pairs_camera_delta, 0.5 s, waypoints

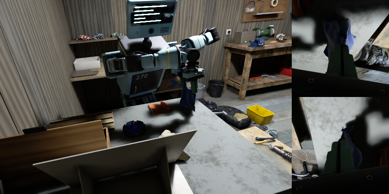R 282 -36 997, 18 92 35, -91 29 -29, 3. L 243 -73 1094, 23 95 19, 92 -28 28, 2. Base. Camera 558, -7 -91 -42

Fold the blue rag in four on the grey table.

R: position x=+34 y=-23 z=+45 rotation rx=+2.7 ry=+3.7 rz=-1.4 grip=-2 | L: position x=+39 y=-25 z=+50 rotation rx=+3.5 ry=+3.0 rz=-1.7 grip=-1 | base forward=+0 left=+0 turn_left=+0.0
